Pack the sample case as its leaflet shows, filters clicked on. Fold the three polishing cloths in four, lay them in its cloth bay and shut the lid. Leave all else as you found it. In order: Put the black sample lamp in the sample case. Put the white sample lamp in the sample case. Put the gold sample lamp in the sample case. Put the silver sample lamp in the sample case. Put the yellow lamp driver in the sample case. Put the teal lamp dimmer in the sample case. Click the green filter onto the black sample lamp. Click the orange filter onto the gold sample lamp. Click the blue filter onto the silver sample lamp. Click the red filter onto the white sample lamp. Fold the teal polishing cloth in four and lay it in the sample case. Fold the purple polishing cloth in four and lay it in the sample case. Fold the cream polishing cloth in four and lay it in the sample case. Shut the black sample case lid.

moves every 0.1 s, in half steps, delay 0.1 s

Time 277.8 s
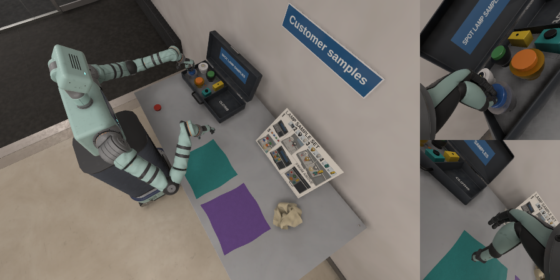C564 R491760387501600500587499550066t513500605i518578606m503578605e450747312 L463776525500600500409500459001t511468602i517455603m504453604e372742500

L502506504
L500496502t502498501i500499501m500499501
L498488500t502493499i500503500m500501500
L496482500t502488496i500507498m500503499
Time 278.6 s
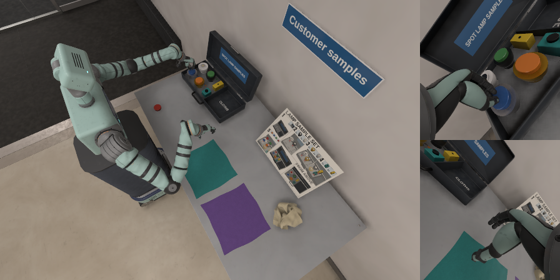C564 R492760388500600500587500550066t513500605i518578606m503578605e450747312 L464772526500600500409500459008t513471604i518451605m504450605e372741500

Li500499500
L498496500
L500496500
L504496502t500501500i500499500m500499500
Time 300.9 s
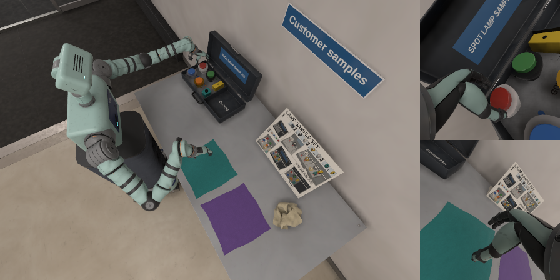C564 R487760356500600500597500526066t513500605i518578606m503578605e427747293 L484772540500600500405500468061t513497604i518424605m504424605e395733505

hold
hold
Lt500494500i500506500m500505500
hold
Lt499494500i500506500m500505500
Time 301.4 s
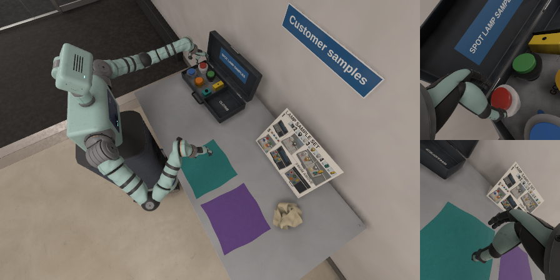C564 R487760356500600500597500526066t513500605i518578606m503578605e427747293 L484772540500600500405500468053t513494604i518428605m504427605e395733505

Lt499495500i500505500m500505500
Lt500495500i500505500m500505500
Lt500495500i500505500m500505500
Lt500496500i500505500m500505500
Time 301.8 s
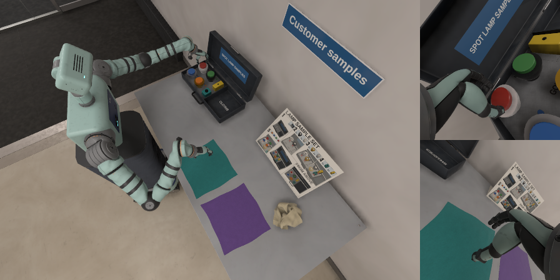C564 R487760356500600500597500526066t513500605i518578606m503578605e427747293 L484772540500600500405500468042t513488604i517434605m504433605e395733505

Lt500496500i500505500m500505500
Lt500496500i500505500m500505500
Lt500496500i500504500m500505500
Lt500496500i500504500m500505500
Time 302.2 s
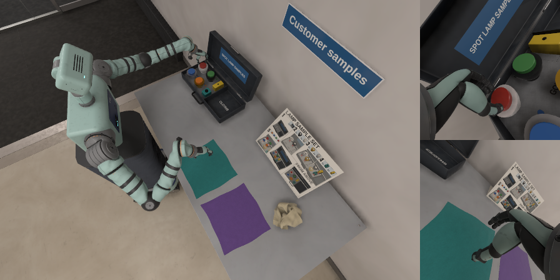C564 R487760356500600500597500526066t513500605i518578606m503578605e427747293 L484772540500600500405500468032t513484604i517440605m504439605e395733505

Lt500496500i500504500m500505500
Lt500496500i500504500m500505500
Lt500496500i500504500m500505500
Lt500496500i500504500m500505500
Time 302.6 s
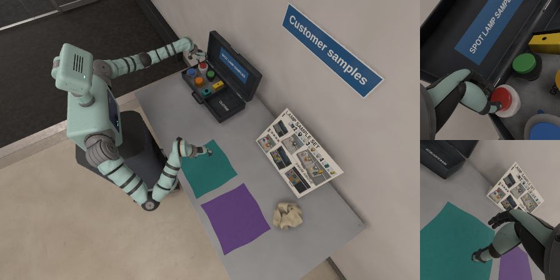C564 R487760356500600500597500526066t513500605i518578606m503578605e427747293 L484772540500600500405500468022t513479604i517445605m504445605e395733505

Lt500496500i500505500m500505500
Lt500496500i500505500m500505500
Lt500496500i500505500m500505500
Lt500496500i500504500
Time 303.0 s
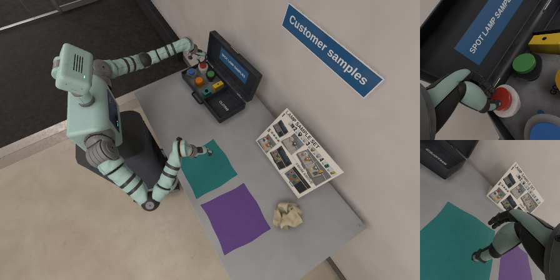C564 R487760356500600500597500526066t513500605i518578606m503578605e427747293 L484772540500600500405500468012t513475604i517450605m504451605e395733505

Lt500496500
Lt500495500
Lt500498500i500502500m500501500
Lt500494498i500505498m500503499
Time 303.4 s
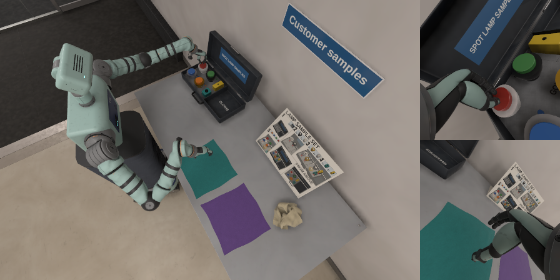C564 R487760356500600500597500526066t513500605i518578606m503578605e427747293 L484772540500600500405500468005t513470604i517453605m504453605e395733505

Lt500498500i500501500m500501500
Li500499500m500499500
hold
hold
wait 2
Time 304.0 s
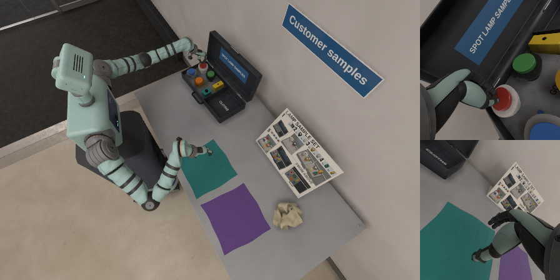C564 R487760356500600500597500526066t513500605i518578606m503578605e427747293 L484772540500600500405500468003t513468604i517453605m504453605e395733505

L498500500
L498504500
L496506498
L496506498
L498506498
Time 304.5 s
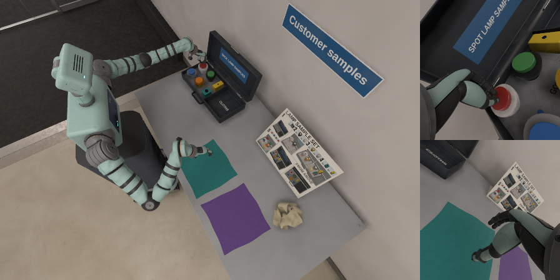C564 R487760356500600500597500526066t513500605i518578606m503578605e427747293 L484773540500600500405500468003t513468604i517453605m504453605e395733505

L498506500
L498504500
L498502498
L498500498
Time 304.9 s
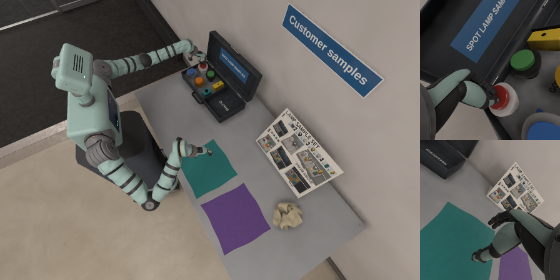C564 R487760356500600500597500526066t513500605i518578606m503578605e427747293 L484775540500600500405500468003t513468604i517453605m504453605e395734504

hold
hold
L496502498
L496508498t499501500
L498512500
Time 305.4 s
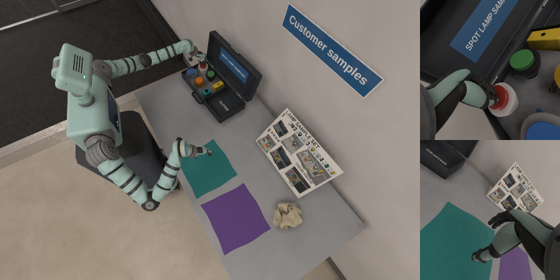C564 R487760356500600500597500526066t513500605i518578606m503578605e427747293 L484775540500600500405500468002t513468604i517453605m504452605e395734504

L498518500
L498524500m499500500
L498528500
L498530502i501499501
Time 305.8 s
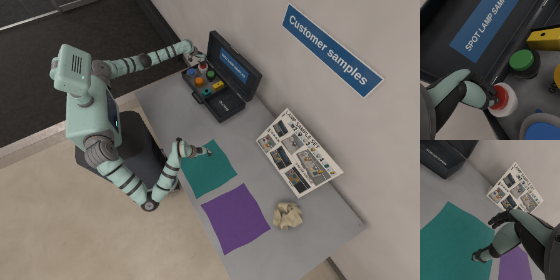C564 R487760355500600500597500526066t513500605i518578606m503578605e427747293 L484776540501600500405501468002t512468604i517454605m503453605e396734504

L498534502t501502501m500500501
Li501498501
L496536504
L496538504t502502501
Li500497501
Lt503503502m500499501
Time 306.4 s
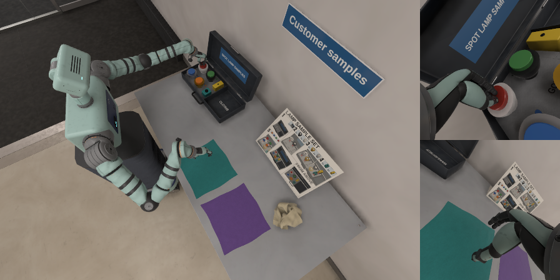C564 R486760355501600500597499526066t513500605i518578606m503578605e427747293 L484776540502600500405501468001t511467604i518454605m503453605e396733503

hold
Li500496501
hold
Lt504505502
hold
Lt504506501m501500501
hold
Lt504507501
hold
Lt504506502
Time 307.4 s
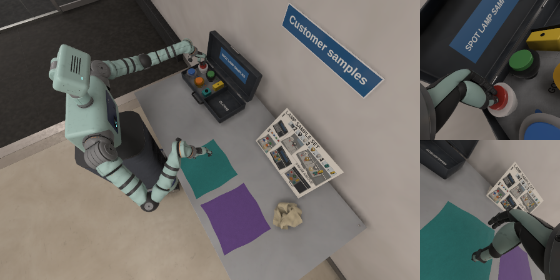C564 R486760355501600500597499526066t513500605i518578606m503578605e427747293 L484776540502600500405501468002t512468604i518453605m504454605e396733503

hold
L498534502t505506502m499498501
L498528504
L498520504t505507502
L496512502m500497501
L496504502
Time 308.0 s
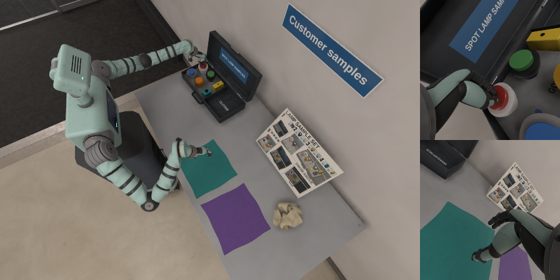C564 R487760355500600500597500526066t513500605i518578606m503578605e427747293 L485776540501600500405500468002t513468604i518453605m503454605e396734504

L496494502i500497501
L496486500
L496480498t500502500i500499500m499500500
L496480498t497497499i500502499m500501499
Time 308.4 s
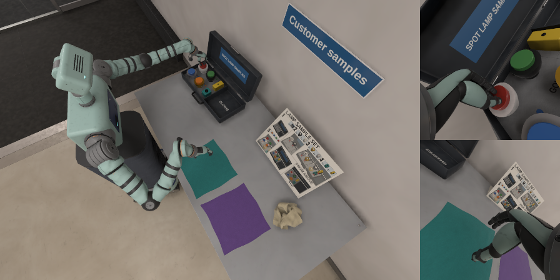C564 R487760356500600500597500526066t513500605i518578606m503578605e427747293 L485774540500600499405500468010t517474606i518450606m504451606e395733505

L496484498t496495498
L496490498t497496499
Li500501500m500501500
L498496500
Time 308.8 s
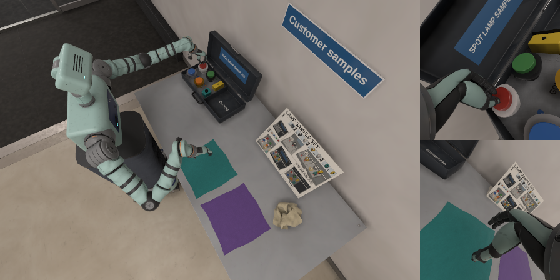C564 R487760356500600500597500526066t513500605i518578606m503578605e427747293 L484772540500600500405500468005t513470604i518452605m503452605e395733505

Lt500499500
hold
L498498498
L500498498502500500500
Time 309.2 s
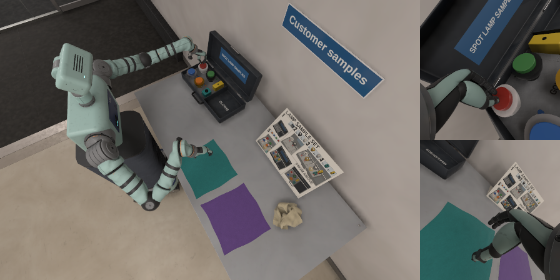C564 R487760356500600500597500526066t513500605i518578606m503578605e427747293 L484772540500600500405500468003t513469604i518453605m503453605e395733505

L502498498t500505500i500495500m500494500
Lt500511500i500489500m500489500
Lt500516500i500484500m500484500
Lt500518500i500482500m500482500
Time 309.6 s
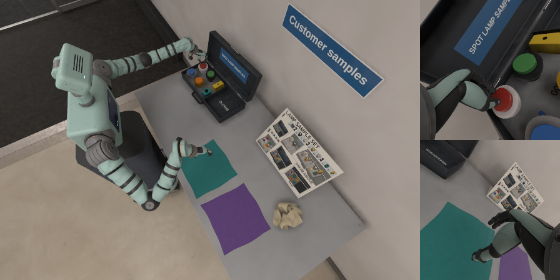C564 R487760356500600500597500526066t513500605i518578606m503578605e427747293 L485772540500600500405500468021t513477605i518443605m503443605e396733505

Lt500519500i500482500m500482500
Lt500517500i500484500m500484500
hold
hold
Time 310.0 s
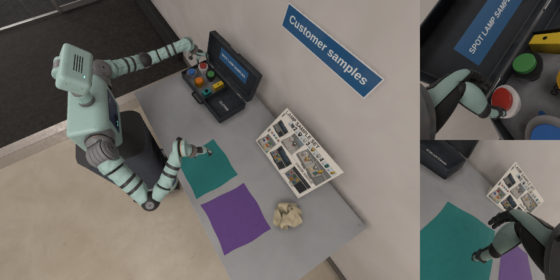C564 R487760356500600500597500526066t513500605i518578606m503578605e427747293 L485772540500600500405500468062t513497605i518423606m503423605e396733505

Lm500498500
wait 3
L498502498
L498510498
L498518498
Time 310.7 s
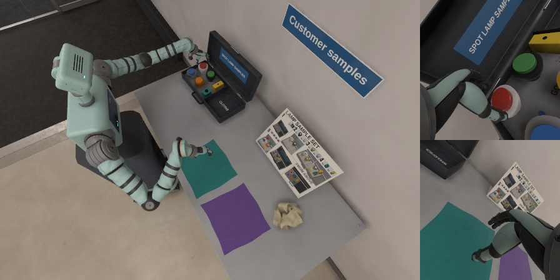C564 R487760356500600500597500526066t513500605i518578606m503578605e427747293 L485773540500600500405500468066t513500605i518422606m503422605e396733504

L498520498
L498516498
L496508498
L496502500500498500500
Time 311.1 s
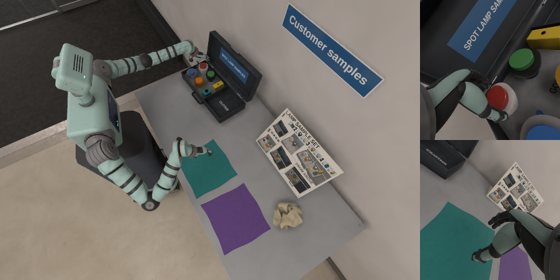C564 R487760356500600500597500526066t513500605i518578606m503578605e427747293 L485777540500600500405500468066t513500605i518422606m503422605e396734503

hold
L498496498
hold
hold
hold
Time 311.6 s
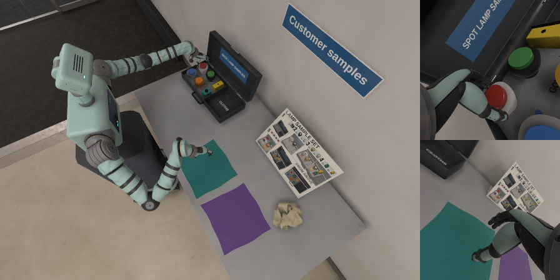C564 R487760356500600500597500526066t513500605i518578606m503578605e427747293 L485778540500600500405500467066t513500605i518422606m503422605e396734503

Lt500495500i500504500m500505500
hold
Li500504500m500505500
Lt500496500i500504500m500505500
Lt500496500i500504500m500505500
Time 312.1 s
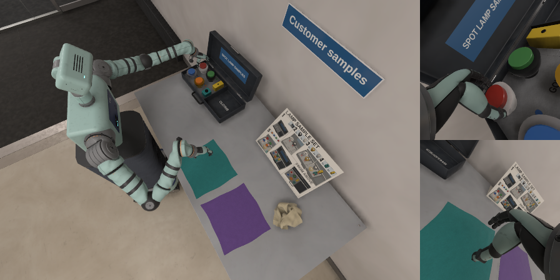C564 R487760356500600500597500526066t513500605i518578606m503578605e427747293 L485778540500600500405500467056t513495605i518426605m503427605e396734503

Lt500496500i500504500m500505500
Lt500496500i500504500m500505500
Lt500496500i500505500m501500500
Lt500501500i500505500m500499500
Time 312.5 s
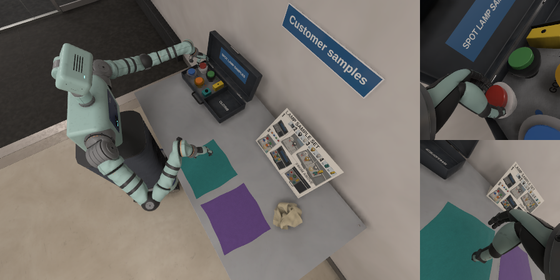C564 R487760356500600500597500526066t513500605i518578606m503578605e427747293 L485778540500600500405500467048t513492605i518431606m503431605e396734503

Lt500498500i500501500m500502500
Lt500491499i500504499m500504499
Lt501483498i500508499m500506499
Lt501482498i499510499m500506499
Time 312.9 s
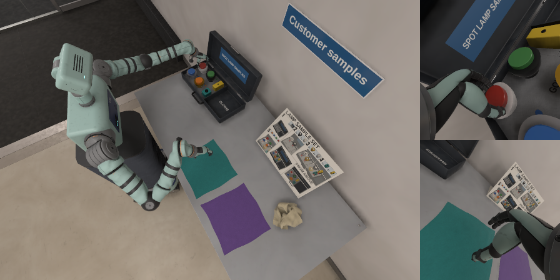C564 R487760356500600500597500526066t513500605i518578606m503578605e427747293 L485778540500600500405500467046t513491604i518432605m503432605e396734503

Lt501482498i499511499m500508499
hold
hold
hold
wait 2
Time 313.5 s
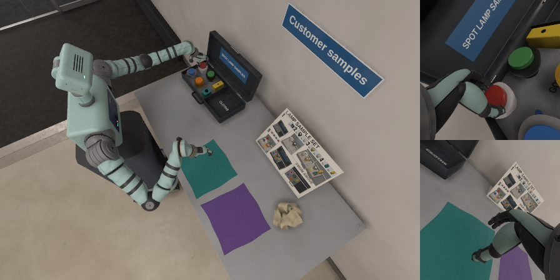C564 R487760356500600500597500526066t513500605i518578606m503578605e427747293 L485778540500600500405500467045t513490605i518433605m503432605e396734503

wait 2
L498492498
L498490498
L496490498
L496490498
hold
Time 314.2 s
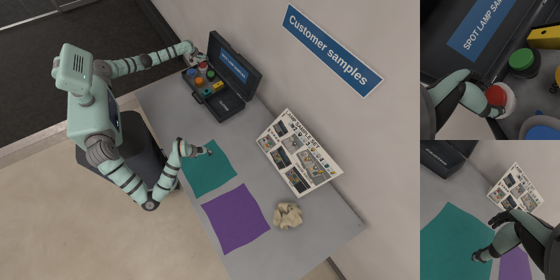C564 R487760356500600500597500526066t513500605i518578606m503578605e427747293 L485777540500600500405500467045t513490605i518433605m503432605e396734504

Lt499482498
hold
hold
hold
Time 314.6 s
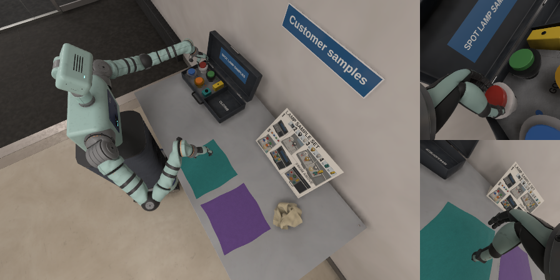C564 R487760356500600500597500526066t513500605i518578606m503578605e427747293 L485776540500600500405500467045t512490605i518433605m503432605e396734504

hold
L498498500
hold
L498500498t502482497
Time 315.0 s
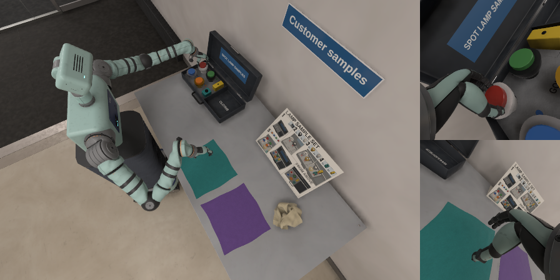C564 R487760356500600500597500526066t513500605i518578606m503578605e427747293 L485777540500600500405500467045t512490605i518433605m503432606e396734504

L498500498
L496500500
L496500500
hold
